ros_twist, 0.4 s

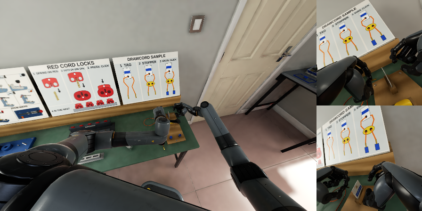R 603 27 853, -37 75 -54, 90 44 0, 9, tips 17 28 108, 26 64 109, 6 44 75, -13 40 66. L 558 111 853, 39 1 -92, -79 -52 -33, 0, tips 17 -37 107, 24 -50 109, 6 -44 66, -13 -42 59. Base. Head 15 49. Camera 126 20 1455, 64 17 -75, 26 -97 0

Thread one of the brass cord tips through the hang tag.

right_twist: {linear: {x: 0.000, y: 0.000, z: 0.000}, angular: {x: 0.00, y: 0.00, z: 0.00}}
right_gripper: {position: 0.009}
right_thumb: {thumb_x: 0.000, thumb_y: 0.000, thumb_z: 0.000}
right_index: {index_x: 0.000, index_y: 0.000, index_z: 0.000}
right_middle: {middle_x: 0.000, middle_y: 0.000, middle_z: 0.000}
right_ring: {ring_x: 0.000, ring_y: 0.000, ring_z: 0.000}
left_twist: {linear: {x: 0.022, y: -0.018, z: 0.003}, angular: {x: -0.01, y: -0.03, z: 0.09}}
left_gripper: {position: 0.000}
left_thumb: {thumb_x: -0.002, thumb_y: 0.003, thumb_z: 0.000}
left_index: {index_x: 0.000, index_y: 0.000, index_z: 0.000}
left_middle: {middle_x: 0.000, middle_y: 0.000, middle_z: 0.003}
left_ring: {ring_x: 0.000, ring_y: 0.000, ring_z: 0.004}
cmd_vel: {linear: {x: 0.000, y: 0.000}, angular: {z: 0.000}}
head: {pan: 0.00, tilt: 0.00}
